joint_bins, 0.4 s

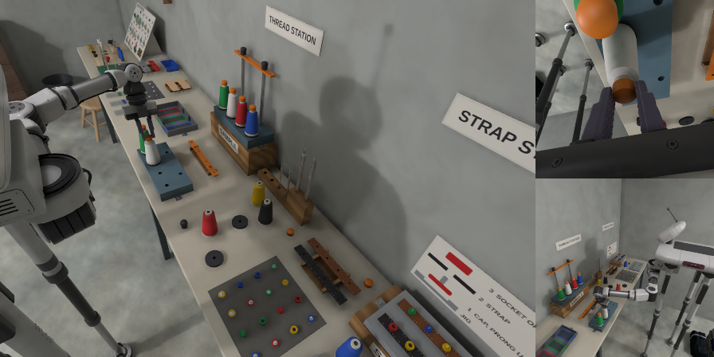R joints -103 95 88 82 66 99 -71, 519 441 167, 0 -34 -94, 100 0 0, 24. Torso joints 663. Base. Camera 345 -571 830, 45 60 -67, 84 -54 8

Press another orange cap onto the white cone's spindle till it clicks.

129 126 130 128 130 126 129 0 128 128 128 128
